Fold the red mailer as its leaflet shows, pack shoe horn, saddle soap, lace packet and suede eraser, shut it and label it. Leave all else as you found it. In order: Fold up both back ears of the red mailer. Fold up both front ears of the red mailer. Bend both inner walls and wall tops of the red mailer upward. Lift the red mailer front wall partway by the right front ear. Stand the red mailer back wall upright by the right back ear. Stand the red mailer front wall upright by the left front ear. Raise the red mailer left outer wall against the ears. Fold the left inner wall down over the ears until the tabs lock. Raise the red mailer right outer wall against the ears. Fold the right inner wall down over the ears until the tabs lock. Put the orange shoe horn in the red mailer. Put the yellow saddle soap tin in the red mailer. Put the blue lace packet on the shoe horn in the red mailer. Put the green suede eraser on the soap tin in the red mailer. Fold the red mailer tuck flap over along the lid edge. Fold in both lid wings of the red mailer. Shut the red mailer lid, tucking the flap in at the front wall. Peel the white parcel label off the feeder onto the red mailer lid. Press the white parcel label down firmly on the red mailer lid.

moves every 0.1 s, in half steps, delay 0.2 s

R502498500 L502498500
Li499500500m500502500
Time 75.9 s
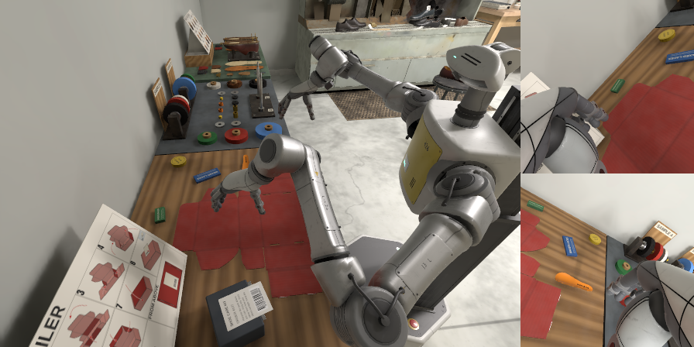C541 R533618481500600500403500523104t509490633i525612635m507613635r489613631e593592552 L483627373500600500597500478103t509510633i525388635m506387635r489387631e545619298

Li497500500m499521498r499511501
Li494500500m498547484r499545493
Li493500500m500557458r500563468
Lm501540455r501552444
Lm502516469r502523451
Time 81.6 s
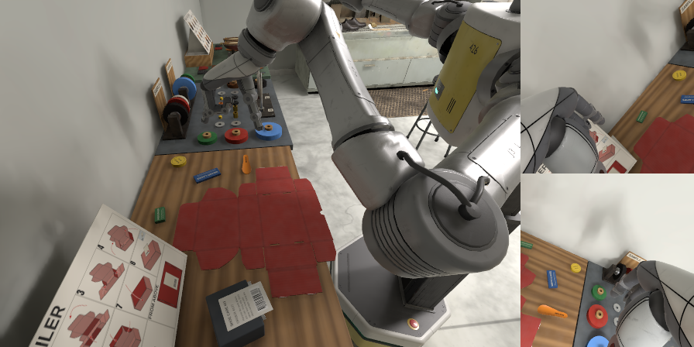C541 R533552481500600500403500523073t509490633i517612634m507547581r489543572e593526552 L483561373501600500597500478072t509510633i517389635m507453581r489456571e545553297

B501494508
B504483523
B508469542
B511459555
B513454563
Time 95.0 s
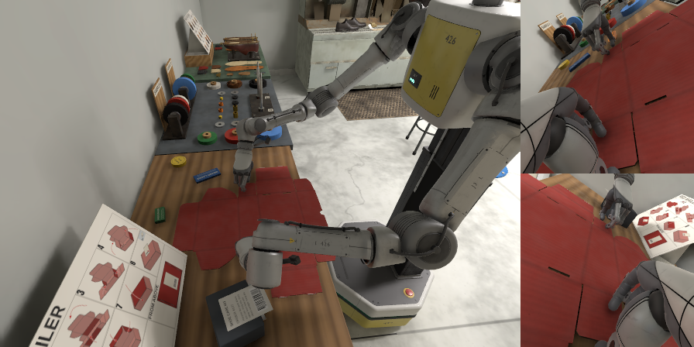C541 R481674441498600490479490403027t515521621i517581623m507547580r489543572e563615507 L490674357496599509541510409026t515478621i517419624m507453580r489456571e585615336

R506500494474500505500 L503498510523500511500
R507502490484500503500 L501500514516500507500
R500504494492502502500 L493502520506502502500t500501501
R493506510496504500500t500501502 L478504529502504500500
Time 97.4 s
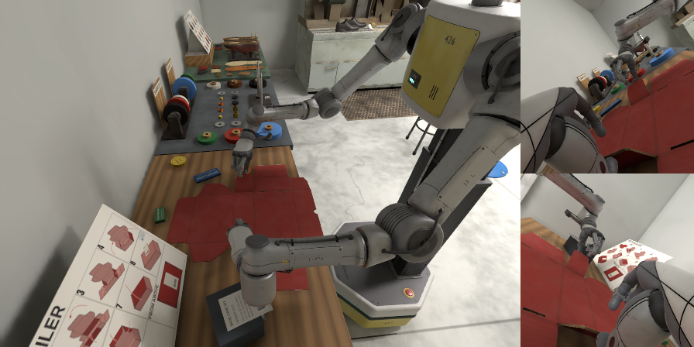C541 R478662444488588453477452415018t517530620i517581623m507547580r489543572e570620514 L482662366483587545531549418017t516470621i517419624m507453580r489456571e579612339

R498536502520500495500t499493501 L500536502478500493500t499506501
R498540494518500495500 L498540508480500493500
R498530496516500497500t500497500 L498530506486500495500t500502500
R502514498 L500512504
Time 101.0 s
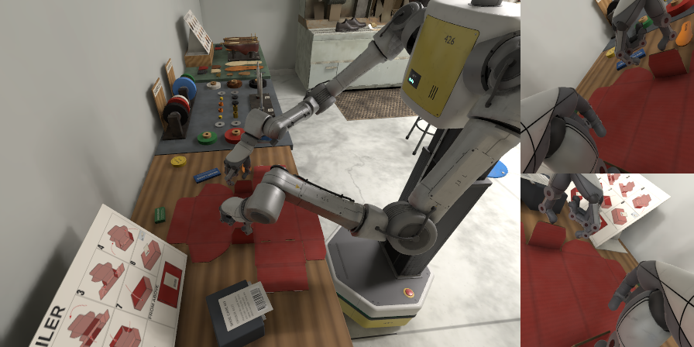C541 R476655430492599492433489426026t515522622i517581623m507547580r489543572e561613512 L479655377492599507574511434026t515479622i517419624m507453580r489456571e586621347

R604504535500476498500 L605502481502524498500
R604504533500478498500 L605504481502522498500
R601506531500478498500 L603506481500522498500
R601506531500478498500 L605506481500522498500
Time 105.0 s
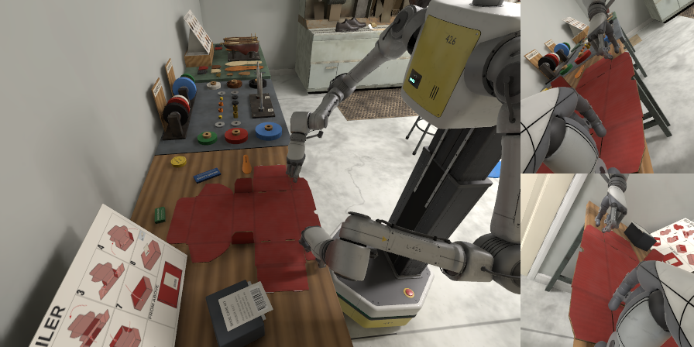C541 R533672449495598482474482405027t515521622i517581623m507547580r489543572e594619550 L537672364493598517535519408026t515479622i517419624m507453580r489456571e633626328

R503504486 L501504514
R503506486 L501504516t500500501
R503504488498500500500 L501502514504500500500
R505502490494500502500 L501502512506500502500
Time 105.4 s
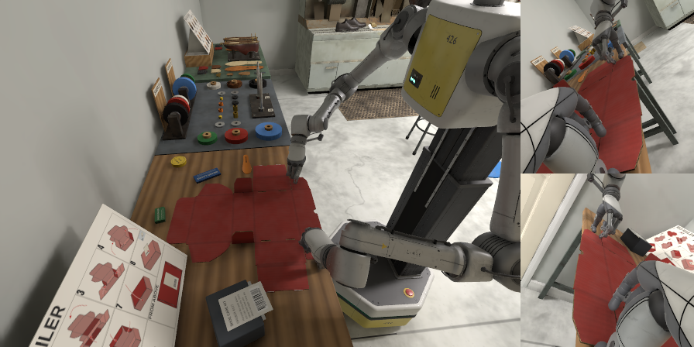C541 R533673448494597477475476406028t515519621i517581623m507547580r489543572e596619550 L537673365491597522535524409028t515481621i517419624m507453580r489456571e633627329

R504496492488500501500t501505502 L504496508510500505500t501495502
R504488496484500503500t501507502 L504488506516500505500t501493502
R504482498482500505500t501508501 L504484502520500507500t501491501
R504478498480500505500t502510500 L504478502522500507500t502489500
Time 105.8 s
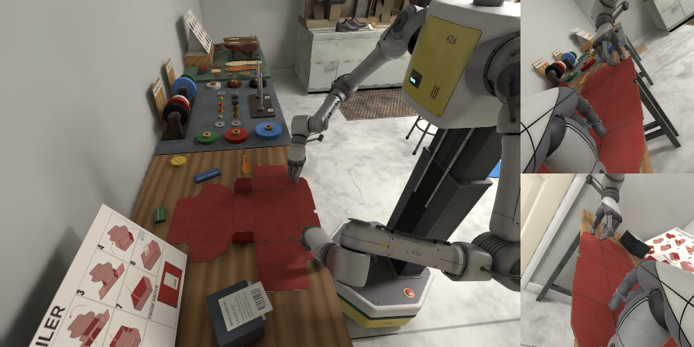C541 R533672447493596474475473407033t514515622i517581623m507547580r489543572e596619550 L537672366490596525534527410033t514486622i517419624m507453580r489456571e634627330

R506472496476500505500t502512499 L504472504522500509500t502488499
R506470494474500507500t503513498 L504470508524500509500t502486498
R507466490476502507500t503515497 L503468512524500507500t503485497
R505462484478502505500t503517497 L503464520522500507500t503483497
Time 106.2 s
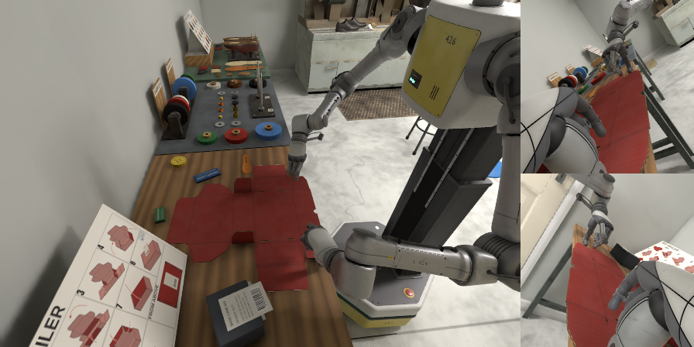C541 R533668447490592462477460411034t513513624i517581623m507547580r489543572e597617554 L537668366485592537532540414034t513486624i517419624m507453580r489456571e636627330

R506458470t503518497 L502462532t503482497
R504466468t503515498 L500468534t503485497
R503498490500500498500 L501498510500500498500
R501526524506500498500 L501526478494500496500t501496500
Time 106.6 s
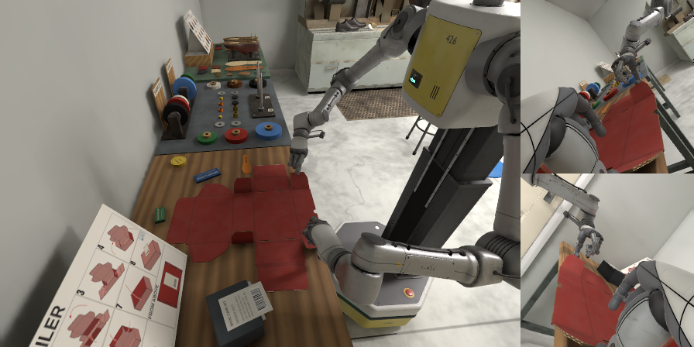C541 R533660444486586450478448417027t515521621i517581623m507547580r489543572e598615557 L537660369481586548530552420026t515479621i517419624m507453580r489456571e637627330

R498524542518500495500t500500501 L502526458482500493500t500500501
R498514542528498491500t500497501 L502514460472500491500t499503502e489484477
R497518524528500493500t499493501 L501518476472500491500t499507502e487490485
R498532506522500495500t499491501 L498530494476500491500t499509501e486498497
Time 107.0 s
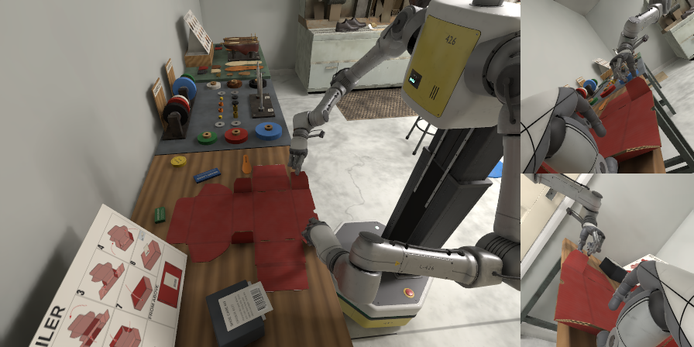C541 R533663447488589455477454414017t517531620i517581623m507547580r489543572e598614558 L537663366484589543532546417016t517469620i517419624m507453580r489456571e636626329

R498540496520500495500t499493501 L498540504480500493500
R496536496518500495500 L498538506482500493500t499504500
R500522496512500499500t500498500 L500522506
R502508500t500499500 L500506502
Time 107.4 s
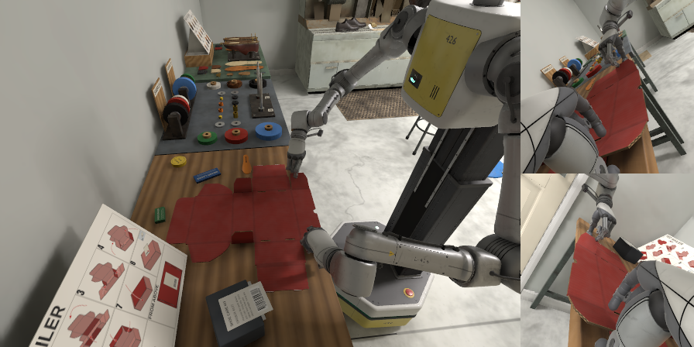C541 R533669450493596472475471408025t515523622i517581623m507547580r489543572e596616555 L537669362490596527534529411025t515478622i517419624m507453580r489456571e634625327

hold
hold
R501500490502500498500 L501498514498498500500
R499500480504500498500 L501500526496498500500
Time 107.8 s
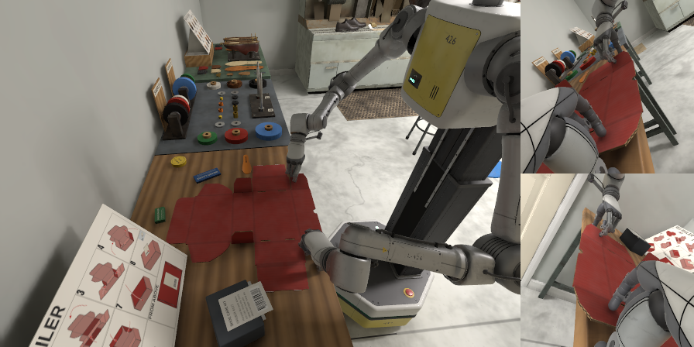C541 R532672450494597477475476406027t515521622i517581623m507547580r489543572e595617552 L537672363492597523534525409027t515479622i517419624m507453580r489456571e633626328

R499500476 L498500534494500498500
R499496476506500498500 L498498532494500498500
R501480474514498497500 L498480530486500495500
R501462472520500495500 L500462532480498493500
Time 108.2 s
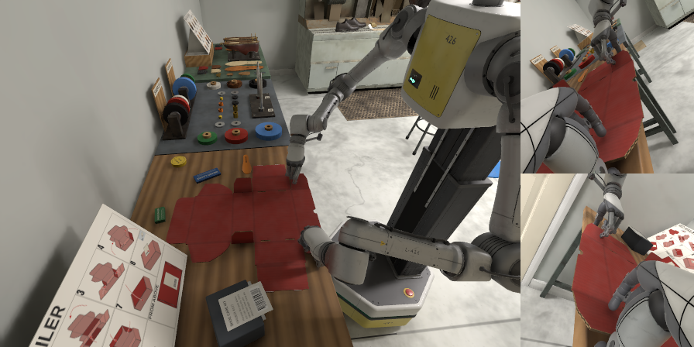C541 R532673447495598479475478406027t515521622i517581623m507547580r489543572e594619549 L536673367492598521535522409027t515479622i517419624m507453580r489456571e633627329

R502456462516506497500 L498454540484494495500
R503458450506512498500 L495458550494488498500
R503470450502520500500 L493472550500478500500e500524542
R500484456500528500500 L494486546500472500500
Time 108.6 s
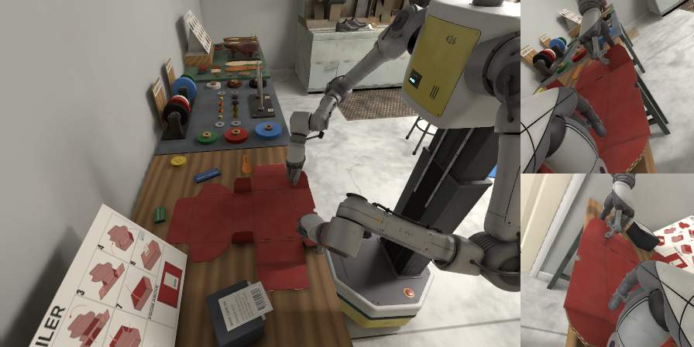C541 R532667441497599490473489404027t515520622i517581623m507547580r489543572e588620542 L536667373496599510538511408027t515480622i517419624m507453580r489456571e630627330

R498496466500534500500 L494498538500468500500
R497504472500536502500 L492502532500466500500
R495508476500536502500 L493506526500464502500
R497512478500536502500 L493510522500464502500t500498500
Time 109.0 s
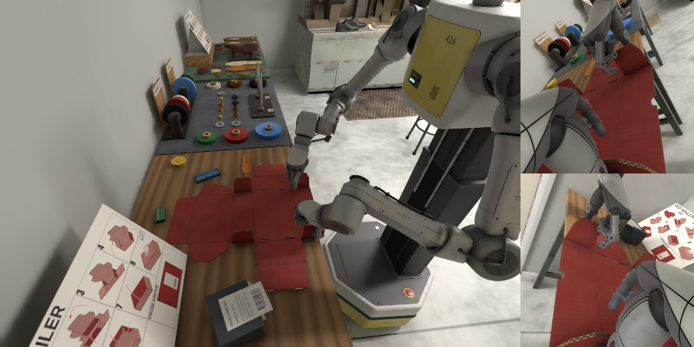C541 R531663432496600491456490411028t515520622i517581623m507547580r489543572e591627531 L534663383495599509554510417028t515480622i517419624m507453580r489456571e632632340

R497518478500536502500t501505500 L493516524500464500500
R499526476500536500500 L495526524500464500500t501491500
R499538478500536500500t502513499e545524442 L497536522500464500500t502489500e527516567
R499538482498534502500t502509499e532514460 L495534518500466502500t501493499e524510549
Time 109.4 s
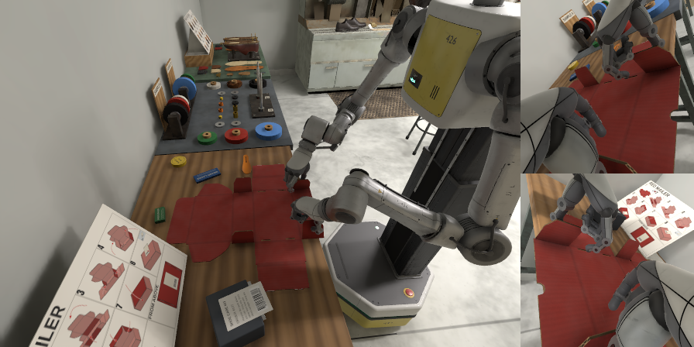C541 R530664427493599492435490425037t513512622i517581623m507548580r489543572e600634518 L532665387492599507573510433035t513487623i517419624m507452580r489456571e636637352

R501530488498522502500e513504481 L499530516500478502500e515502521
Re496498502 L502516508500494500500e504498494
R501476512500494502500t500501500 L503478490500506500500t500499500e490492463
R500438530500484500500t500499500 L503438472500514500500t500501501e479486437
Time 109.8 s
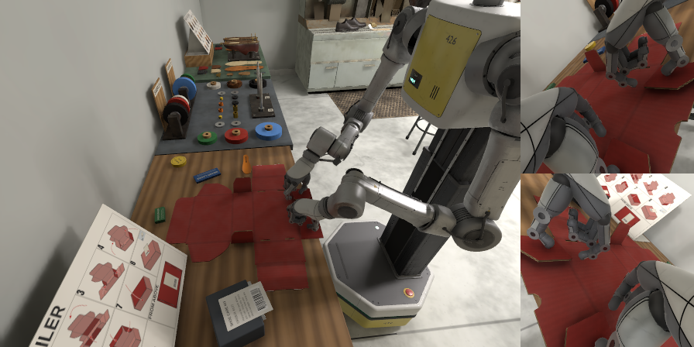C541 R529672423492599494420490440023t515525622i517581623m507547580r489543572e606637510 L531671391491599505586511451023t515476622i517419624m507453580r489456571e640639362

R502416546500476500500t500497500 L508416456500524500500t500503501e472476412
R501418556500470500500t500496500 L511418446500530500500t499503500
R495434562500466500500 L501432438500534500500t500503500
R483452567500464498500t500498501 L489452431500536500500
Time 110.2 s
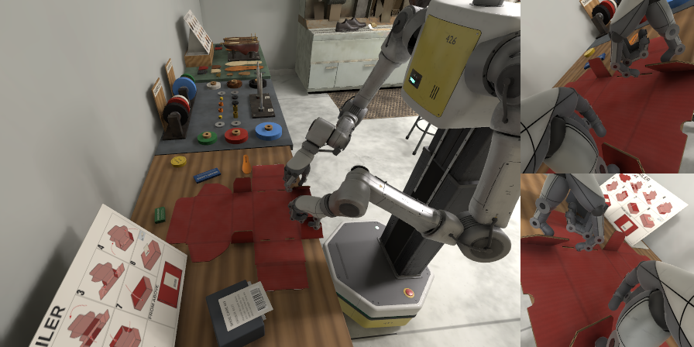C541 R529662428492599493426489434023t515524621i517581623m507547580r489543572e600634519 L532662386492599506581510443024t515476622i517419624m507453580r489456571e637636350

R464474572500462498500 L474474425500538500500
R450490578500462498500 L462492420500538498500t500501500e442446423
R444500579500464498500t500499500 L454500416500536498500e435448437
R442502581498464500500 L454502416502536500500e433450448
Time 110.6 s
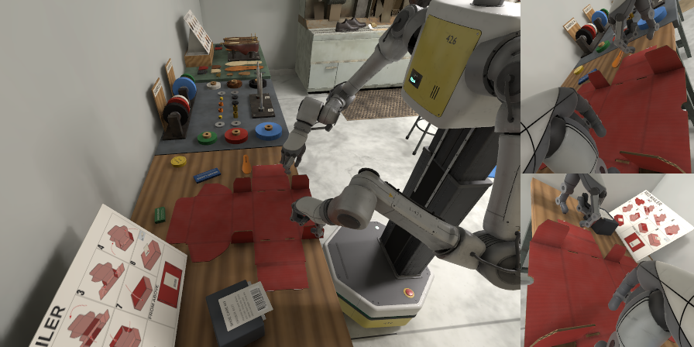C541 R526652441494599492445490417027t515521622i517581623m507547580r489543572e589623538 L530652372493599507564510424026t515479622i517419624m507453580r489456571e629626329

R442502581498462500500 L454500414502536500500e428450456
R442504581500464500500 L454502416500536500500
R446518573500468500500 L458518424498532500500
R453536564498472500500 L463538436500528500500
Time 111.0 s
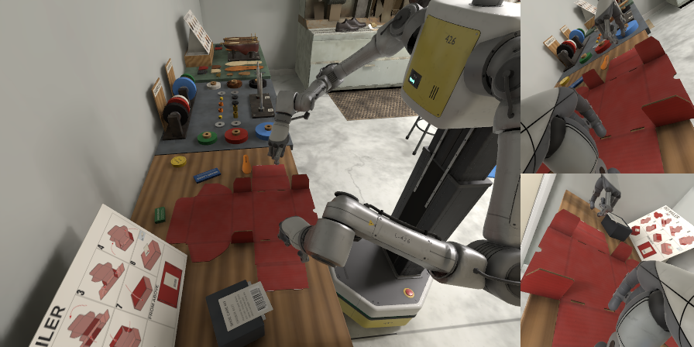C541 R514653458497599490469490406027t515520622i517581623m507547580r489543572e578605554 L520652355496599510542511410027t515480622i517419624m507453580r489456571e615616318

R472558539498482500500 L480560461500518500500
R489568517500492500500 L495570484
R502548504 L502548498
R504516500 L504516502
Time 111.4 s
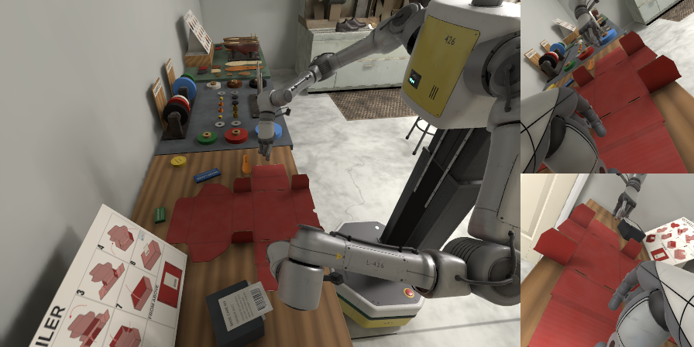C541 R504660470498599489488489401028t515520622i517581623m507547580r489543572e571597556 L512660341498599511523512403027t515480622i517419624m507453580r489456571e602609316

R504500500
hold
Re502508492
Re515532481
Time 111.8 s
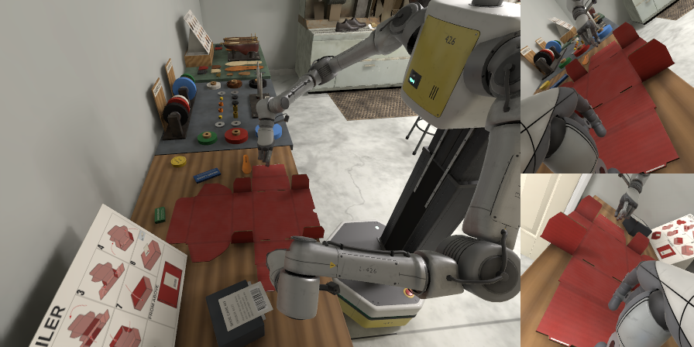C541 R504667470499599489489489401028t515520622i517581623m507547580r489543572e571599554 L512667341498599511523511403027t515480622i517419624m507453580r489456571e601611318

Re528556467
Re534566456
R502498500e535566448
Re531562440
